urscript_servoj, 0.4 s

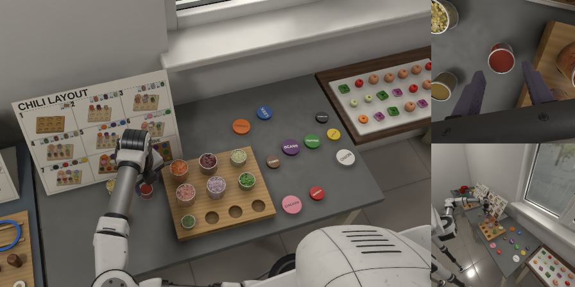R joints -77 97 89 103 82 89 132, 693 215 69, 0 -1 -100, 38 -93 0, 49. Torso joints 568. Base. Camera 109 241 1165, 50 -20 -84, -33 -94 3
servoj([-1.3480, 1.6998, 1.5596, 1.7942, 1.4348, 1.5536, 2.3088])
rq_move(141)
set_torso([0.568])
set_base([0.000, 0.000, 0.0000])

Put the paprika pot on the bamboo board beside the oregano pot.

servoj([-1.3393, 1.6888, 1.5756, 1.7793, 1.4558, 1.5385, 2.3166])
set_base([0.000, 0.000, 0.0001])
